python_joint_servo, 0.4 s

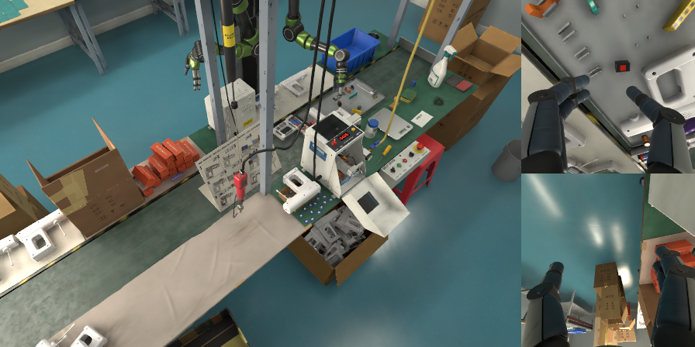R joints 92 -28 144 -42 -99 -91, -4 -461 994, -4 -31 -95, 99 -14 0, 126, tips 0 -75 146, 12 74 147, -12 74 147. L joints 11 -4 97 31 -67 127, 483 249 820, -1 1 -100, 80 -60 -1, 52, tips 0 35 146, 12 -34 147, -12 -34 147. Torso joints 700. Base. Camera 1433 -1156 2251, -45 37 -81, 64 77 0
right.servo_j([1.607, -0.491, 2.508, -0.733, -1.733, -1.587])
right.gripper.move(0.126)
right.move_thumb(0.000, -0.075, 0.146)
right.move_index(0.012, 0.074, 0.147)
right.move_middle(-0.012, 0.074, 0.147)
left.servo_j([0.196, -0.072, 1.695, 0.535, -1.177, 2.210])
left.gripper.move(0.052)
left.move_thumb(0.000, 0.035, 0.146)
left.move_index(0.012, -0.034, 0.147)
left.move_middle(-0.012, -0.034, 0.147)
torso.move(0.700)
base.move(0.000, 0.000, 0.000)

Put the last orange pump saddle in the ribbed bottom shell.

right.servo_j([1.607, -0.491, 2.508, -0.733, -1.733, -1.586])
left.servo_j([0.455, -0.063, 1.680, 0.491, -1.124, 2.296])
left.move_index(0.012, -0.035, 0.147)
left.move_middle(-0.012, -0.033, 0.147)
